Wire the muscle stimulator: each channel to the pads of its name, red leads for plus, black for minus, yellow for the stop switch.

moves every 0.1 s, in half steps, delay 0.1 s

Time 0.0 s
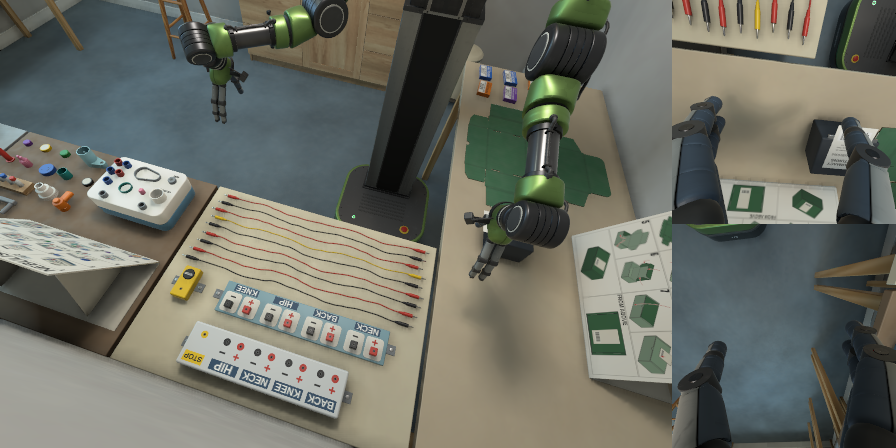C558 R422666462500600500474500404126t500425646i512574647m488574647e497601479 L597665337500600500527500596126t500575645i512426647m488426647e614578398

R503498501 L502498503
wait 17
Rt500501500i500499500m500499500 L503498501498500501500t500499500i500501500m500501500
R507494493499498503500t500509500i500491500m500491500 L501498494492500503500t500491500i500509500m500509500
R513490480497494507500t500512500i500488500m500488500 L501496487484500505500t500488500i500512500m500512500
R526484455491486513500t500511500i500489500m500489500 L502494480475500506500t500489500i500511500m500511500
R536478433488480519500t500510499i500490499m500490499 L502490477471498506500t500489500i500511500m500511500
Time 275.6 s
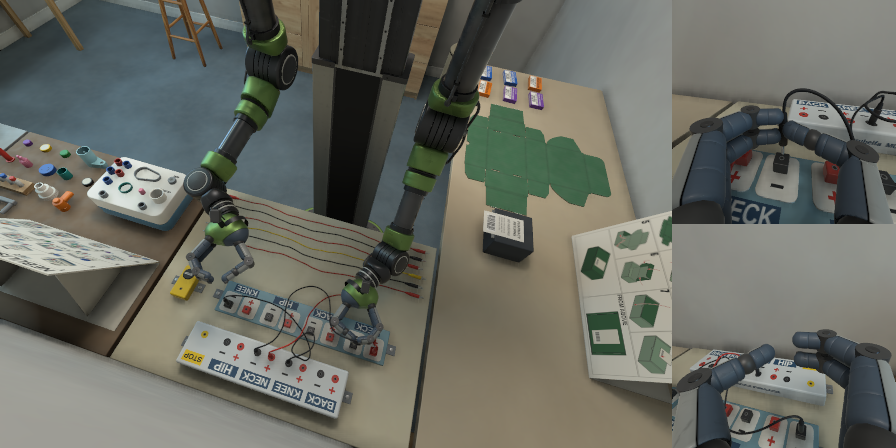C558 R446651306497507400400497503017t500482630i512517631m488517631e465612432 L520683282488503401401504512000t500508627i512491631m488491630e563614387

L502506515489500497500
L502508511489500497500
L500508500
L500510493
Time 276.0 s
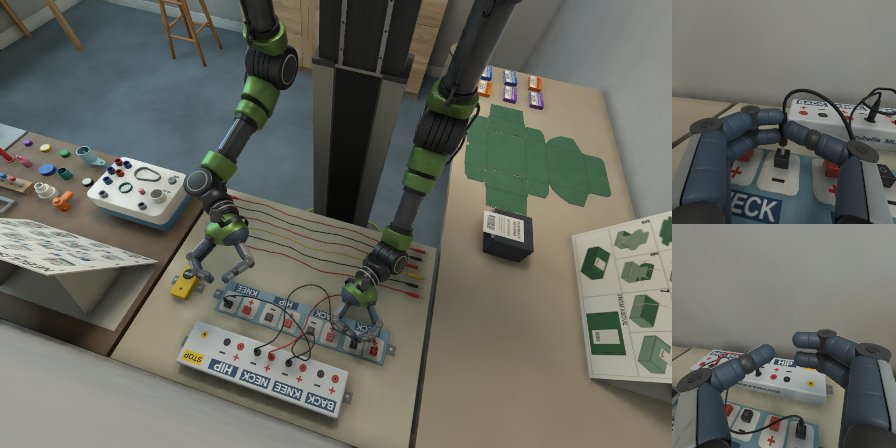C558 R446651306497507400400497503017t500482630i512517631m488517631e465612432 L520684284488499401401505512000t500508627i512491631m488491630e563614385

L499510491
L500508496
L500508500
L500508504
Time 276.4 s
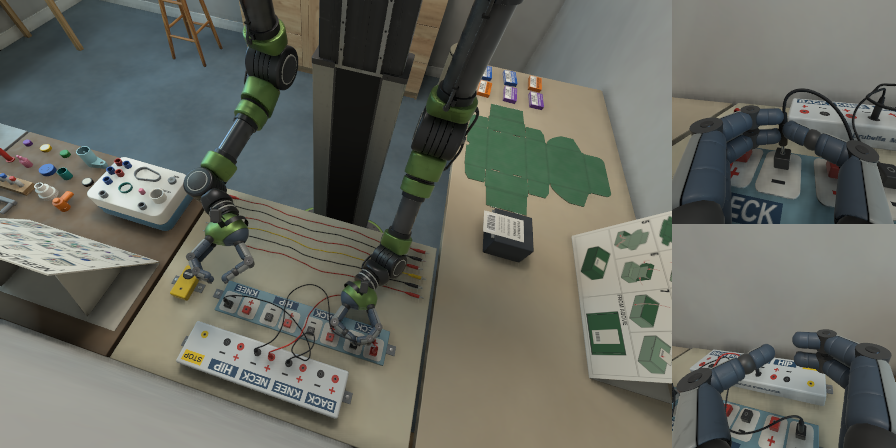C558 R446651306497507400400497503017t500482630i512517631m488517631e465612432 L520686283488497401401506512000t500508627i512491631m488491630e561614380

L500508504
Lt500487491i500513492m500513492
Lt500485489i500514491m500515491
Lt500483487i500516489m500516489
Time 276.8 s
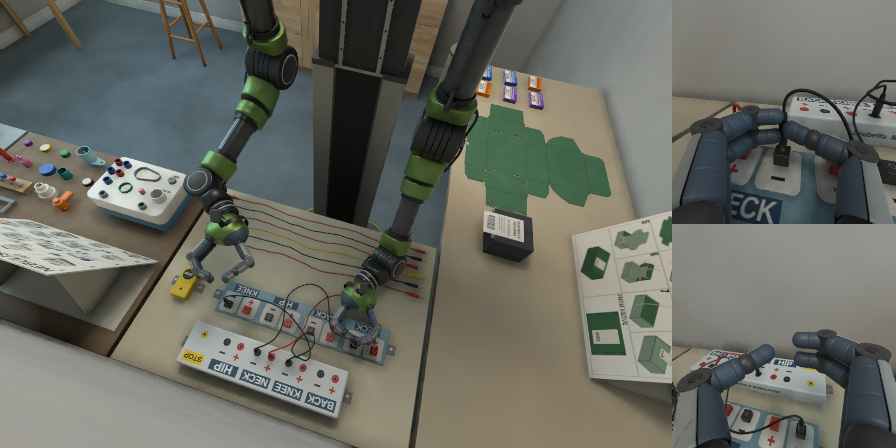C558 R446651306497507400400497503017t500482630i512517631m488517631e465612432 L519687283488497401401506512000t500508627i512491631m488490631e560614379

Lt500482486i500517489m500517489
hold
hold
hold
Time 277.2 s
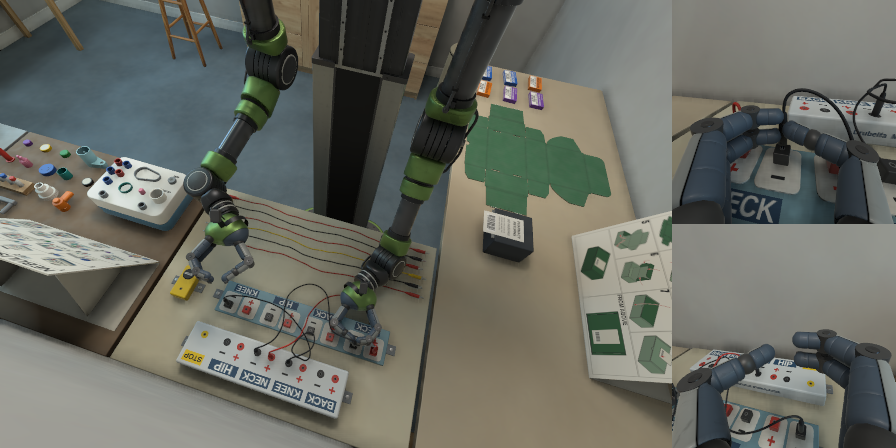C558 R446651306497507400400497503017t500482630i512517631m488517631e465612432 L519687283488497401401506512000t500507627i512491631m488490631e560614379

hold
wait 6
L501498502t500483487i500516489
L500498500t500489492i500510493m500511493
L502494499510500501500t500501499i500500497m500500497
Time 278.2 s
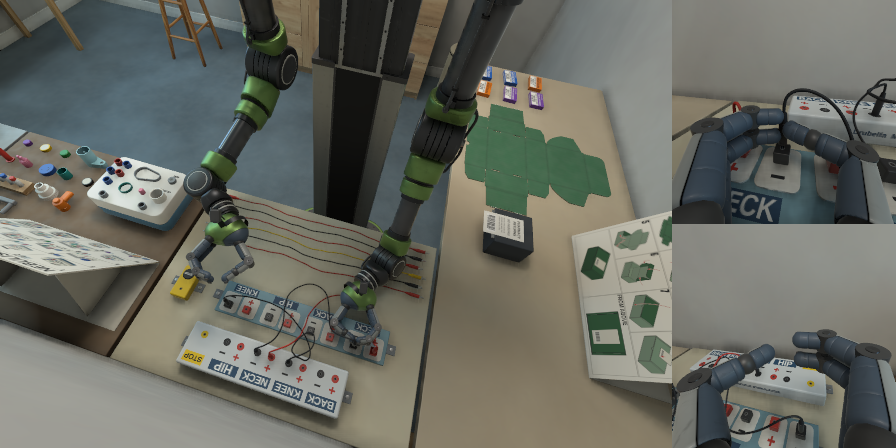C558 R446651306497507400400497503017t500482630i512517631m488517631e465612432 L519687283488497401401506512000t500508627i512491631m488490631e560614379

L502492496518500503500t500509503i500493500m500494500
L503490498518498503500t500511503i500492500m500493500
Lt500511504m500492501
Lt500506502m500496501
